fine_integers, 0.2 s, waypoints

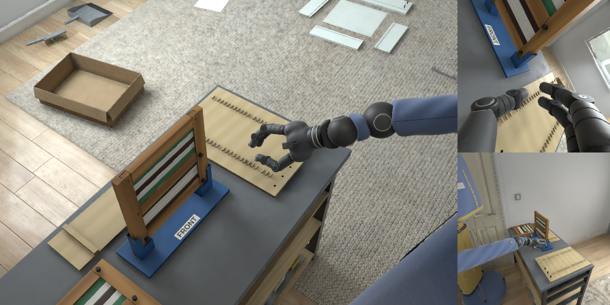R 763 -4 162, 54 60 -58, 78 -9 62, 18, tips 0 -21 177, 15 20 178, -15 19 178. Base. Camera -31 377 1189, 61 -22 -76, -37 -93 -2
76271,-385,16177,18197,21029,14268,1839,0,-2137,17661,1517,1975,17786,-1517,1930,17812,0,0,0

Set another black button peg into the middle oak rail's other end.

76916,-2570,15425,17456,22766,12425,1833,0,-2135,17655,1517,1981,17782,-1517,1937,17808,3,1,4
